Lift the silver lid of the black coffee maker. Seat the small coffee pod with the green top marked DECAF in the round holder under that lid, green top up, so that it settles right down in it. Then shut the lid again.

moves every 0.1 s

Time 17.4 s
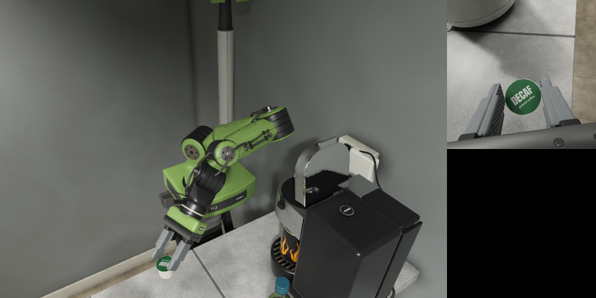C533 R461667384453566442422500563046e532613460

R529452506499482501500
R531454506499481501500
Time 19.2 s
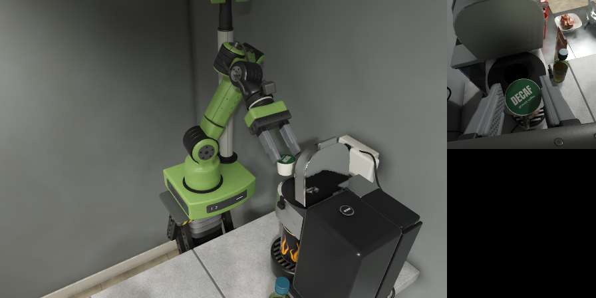C533 R534611410538559428412500453046e515587509

R504499503500498500500
R498499500
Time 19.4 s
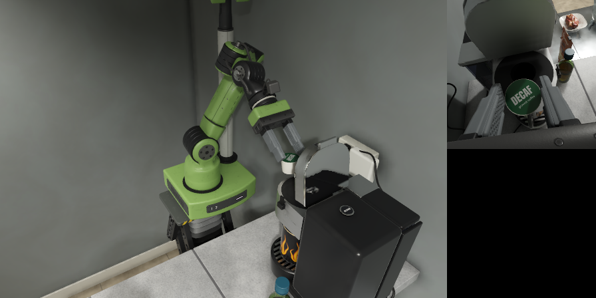C533 R537611412540559429413500451046e515587509

hold
hold
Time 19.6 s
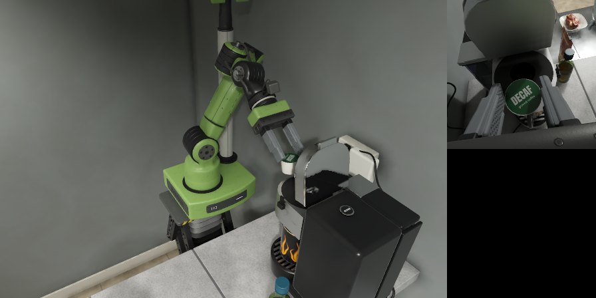C533 R536611412540559430413500451046e515587509

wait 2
R497499500
hold
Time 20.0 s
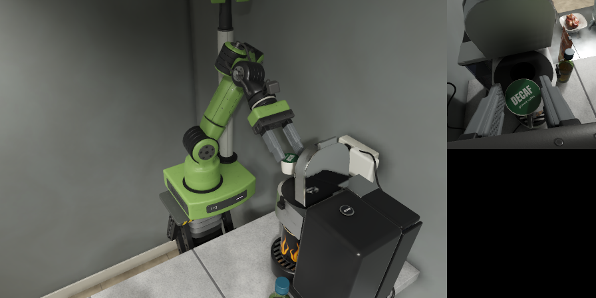C533 R536611412540559430413500451046e515587509

hold
hold
R502500493499500499500
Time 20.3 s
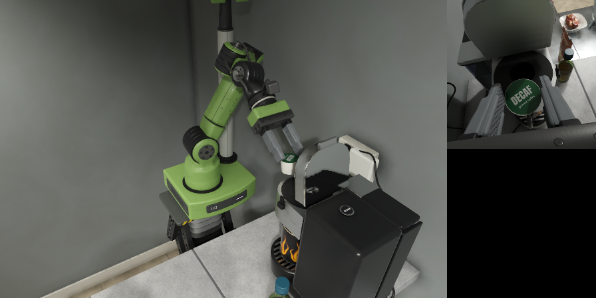C533 R536611412540559430413500451046e515587509

R507502485498500499500
R511504478498500499500
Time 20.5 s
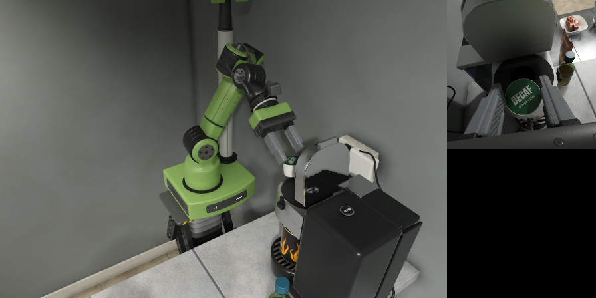C533 R538612409540557429413500451046e516587507

R513505474498500499500
R511505477e509503482
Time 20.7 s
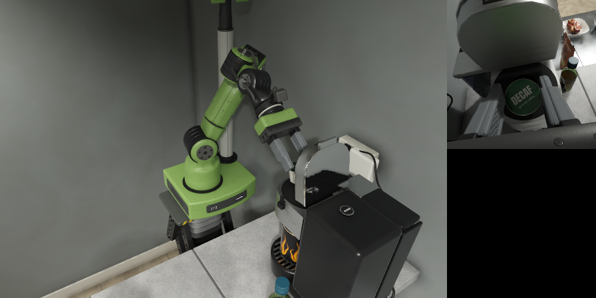C533 R540613405541557428413500451046e517587504

R508506484e508504485
R504508491501500500500
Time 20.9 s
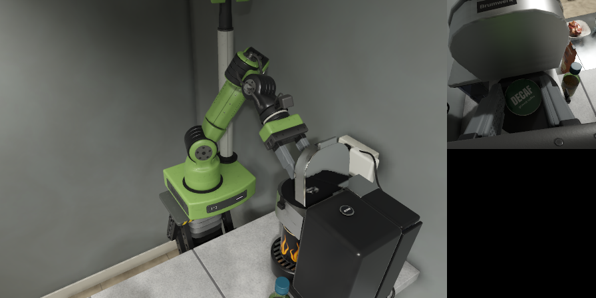C533 R543614400541556428413500451046e518588500

R502512495503500501500
R500515496505500503500
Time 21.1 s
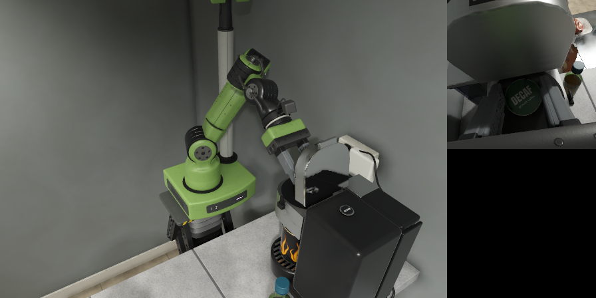C533 R544617398541557429413500451046e519588498

R500518497507500504500
R500515497507500504500
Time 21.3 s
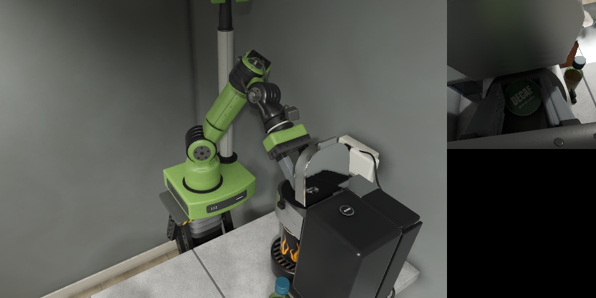C533 R545621397539562432413500451046e519589496

R499509498505500503515
R498503500
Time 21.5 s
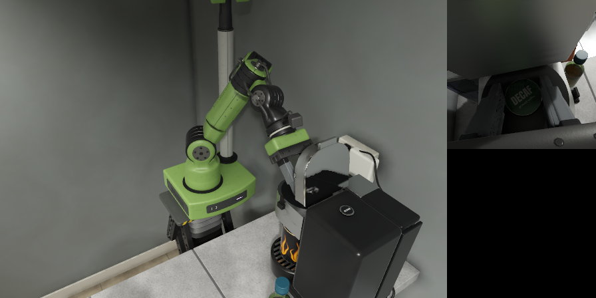C533 R545623397537565434413500451046e519589493

hold
hold
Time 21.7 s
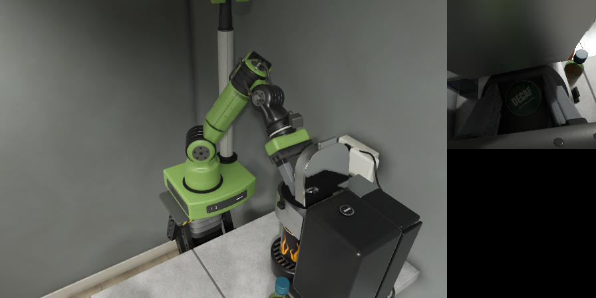C533 R545623397537566435413500451054e519589493

hold
hold
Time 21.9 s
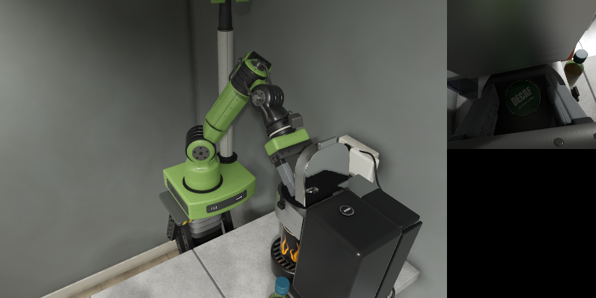C533 R545623397537566435413500451061e519589493

hold
hold
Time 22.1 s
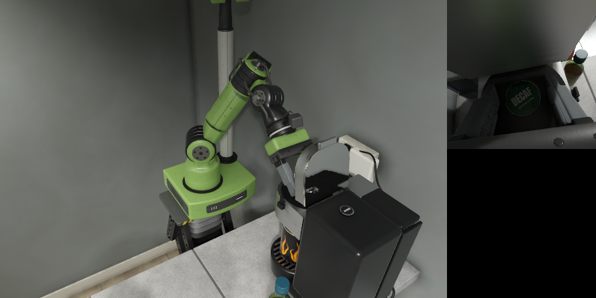C533 R545623397537566435413500451061e519589493

R493492509500500499500
R488482517499500499500
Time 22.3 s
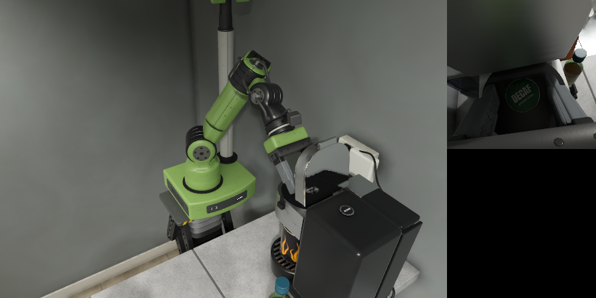C533 R544622399537566434413500451061e519588495

R485469523497500498500
R486460522496500497500
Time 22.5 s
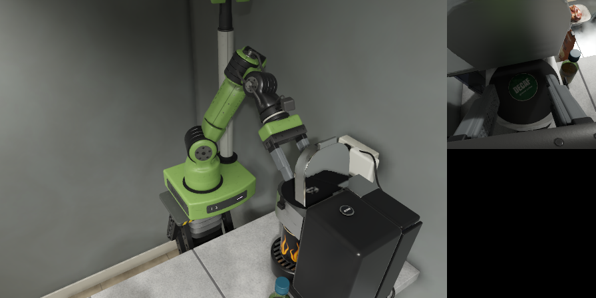C533 R542617402538564433413500451061e516587499

R490453514494500496500
R495449503493500496500
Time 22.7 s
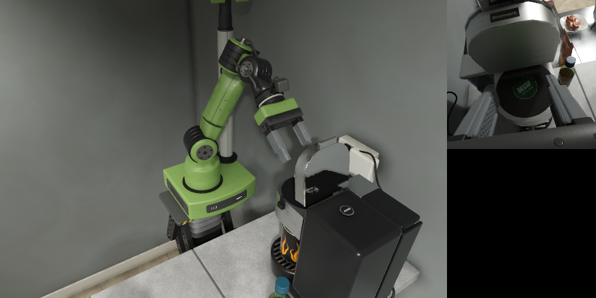C533 R540605406540559430413500451061e512585503

R501448495492500496500
R505451488492500495500
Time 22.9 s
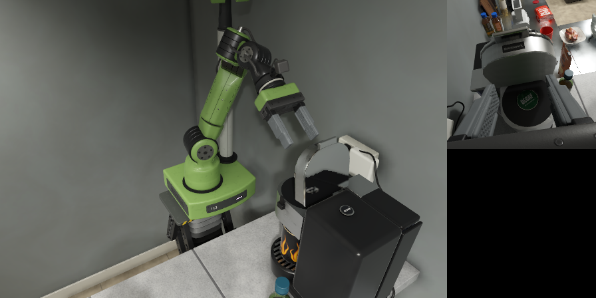C533 R540594405541554427413500451061e508583502

R512463477492500495500e494497480
R518477466492500495500
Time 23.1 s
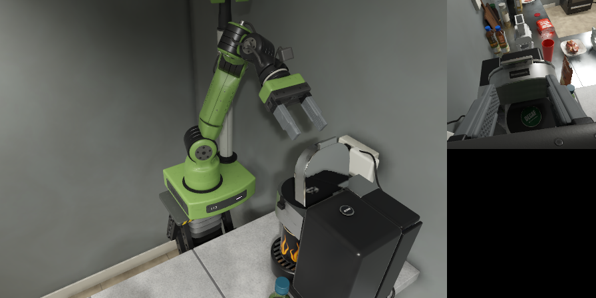C533 R542588401542550424413500451061e506582498

R521489462493500496500
R520496465495500497500
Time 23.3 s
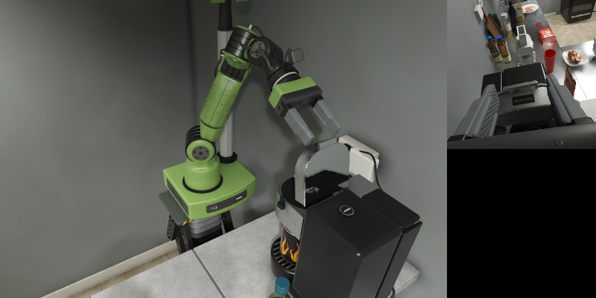C533 R548586391544544422413500451061e507582492

R513504477
R504510491
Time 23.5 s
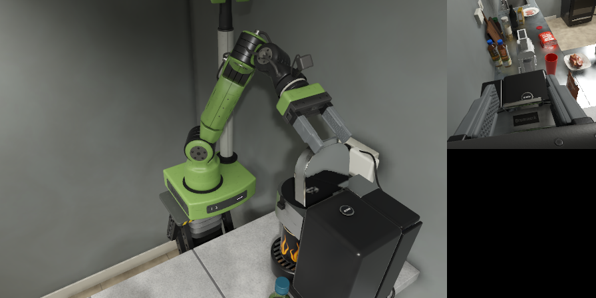C533 R551588387544543421413500451061e509584487

R495510506500499500500
R489509516501499501500
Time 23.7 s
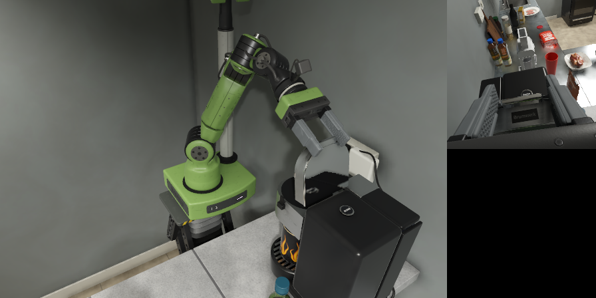C533 R550590389545543422413500450061e510584489

R485512522503500502500
R485516524505500502500
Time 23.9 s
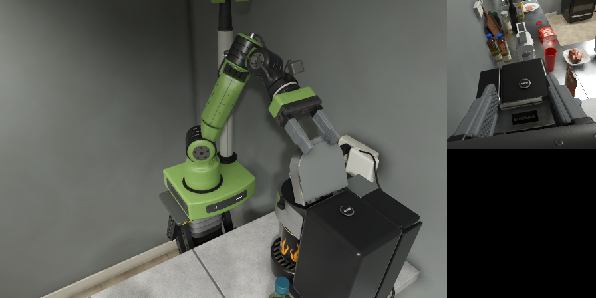C533 R547592394544546423413500450061e510583494

R485521523505499503500
R485524522505499503500
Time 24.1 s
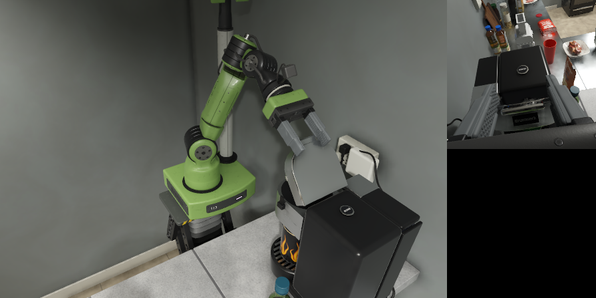C533 R544597399544549425414499450061e510583498

R487527520506500503500
R489528517506500503500
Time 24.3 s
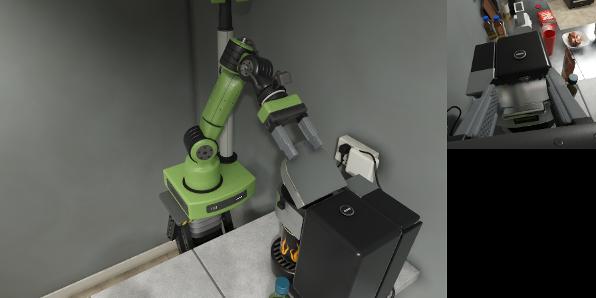C533 R542603403543553427414500450061e511584502

R491527512505499503500
R494524507504499502500
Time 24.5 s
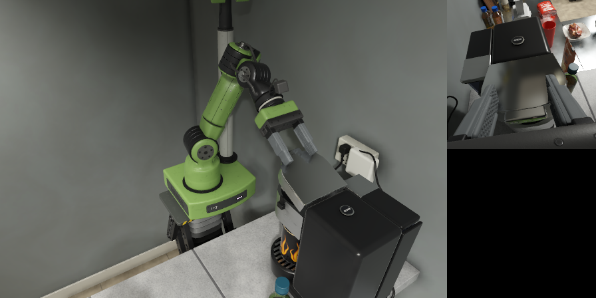C533 R540609405542556429414500449061e512585504

R496519504504500502500
R497515502503500502500
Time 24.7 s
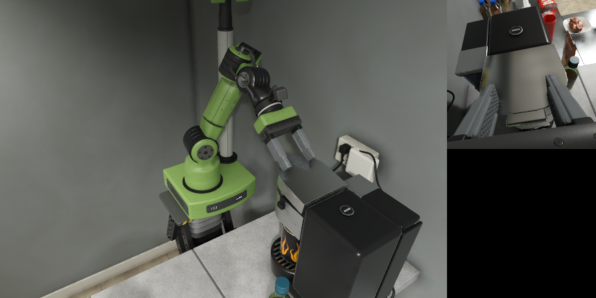C533 R540613405541559430414500449061e513585505

R497511501502500501500
R497508501
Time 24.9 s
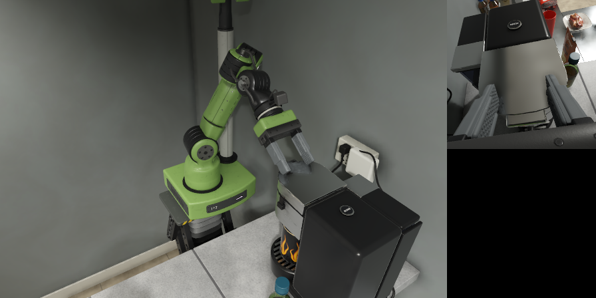C533 R540615405541559431414500449061e514586504

R498506500501500500500
R498503500
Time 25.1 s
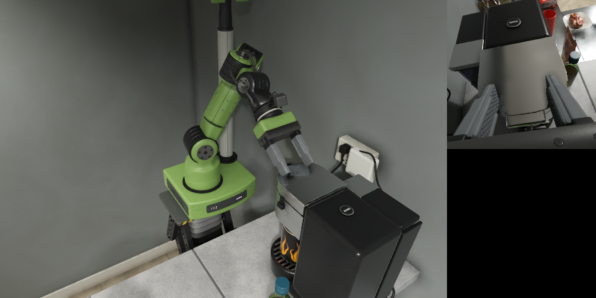C533 R540616405541560431414500449061e514586505

R498503500
hold
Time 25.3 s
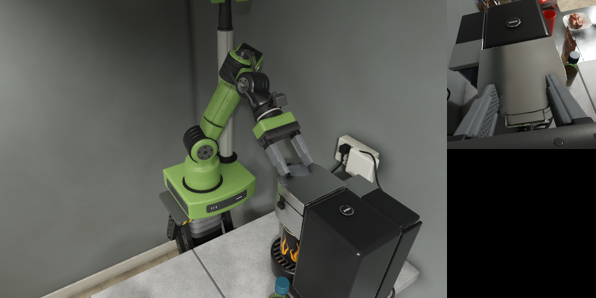C533 R540616406541559431414500449061e514586505

hold
hold
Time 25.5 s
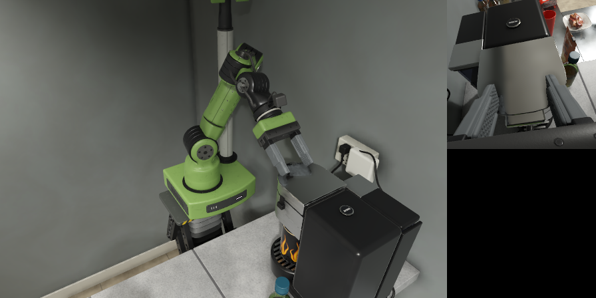C533 R540616405541559431414500449061e514586505

R494491508502500501533e497499503
R487479516
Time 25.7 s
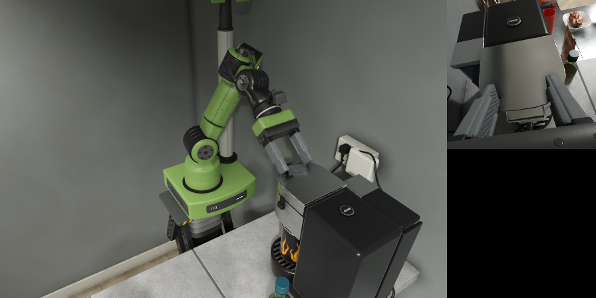C533 R538614408540561431414499449061e514586505

R478470523502500500500
R472471528502500500500
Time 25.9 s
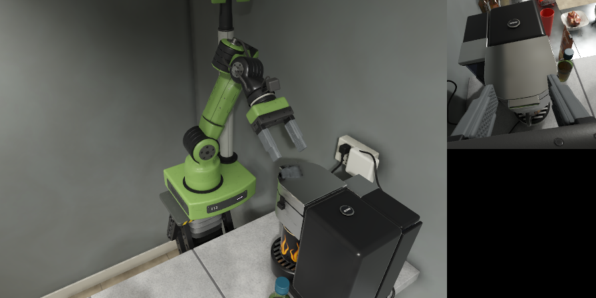C533 R534608413540561432414500449072e511584508

R474478525502500501500
R481487518
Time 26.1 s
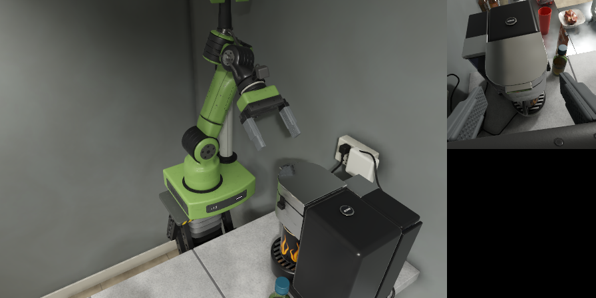C533 R530604417540562433414500449093e507583511

R491494509
hold
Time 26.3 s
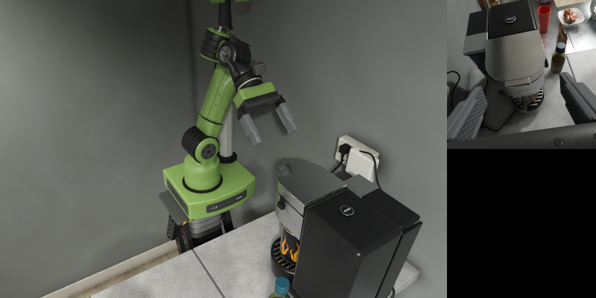C533 R528603419540563433414500449094e506583512

hold
hold
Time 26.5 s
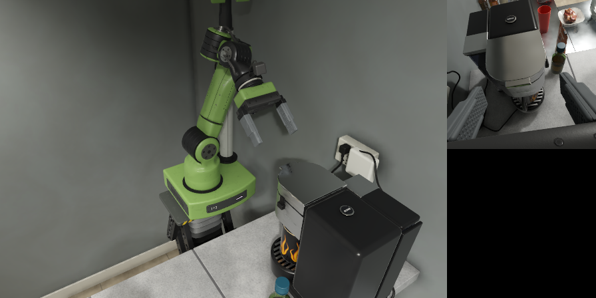C533 R528603419540563433414500449094e506583512

R497498500
hold
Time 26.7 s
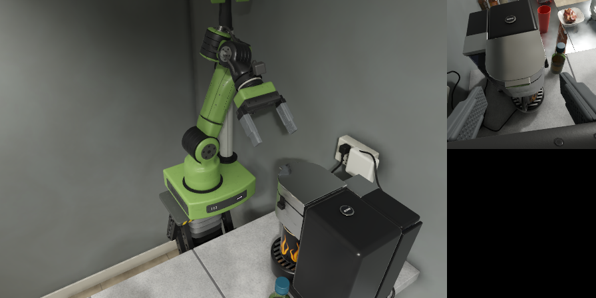C533 R528603419540563433414500449094e506583512

hold
hold
hold
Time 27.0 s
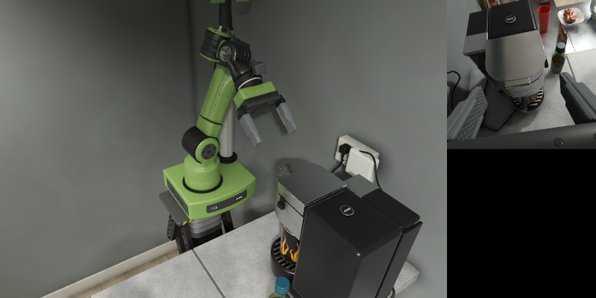C533 R528603419540563433414500449094e506583512

hold
hold
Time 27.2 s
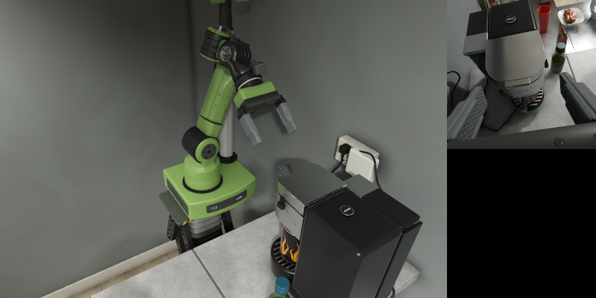C533 R528603419540563433414500449094e506583512

hold
hold
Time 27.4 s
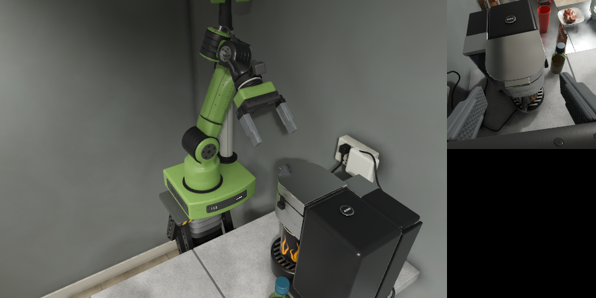C533 R528603419540563433414500449094e506583512

hold
hold
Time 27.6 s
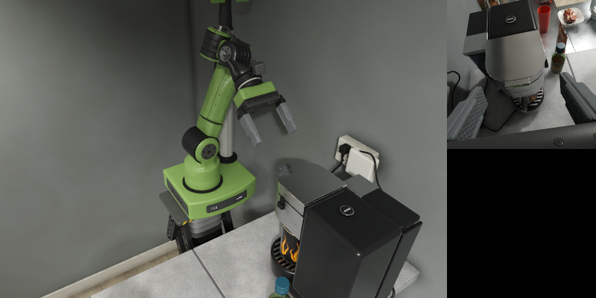C533 R528603419540563433414500449094e506583512

done
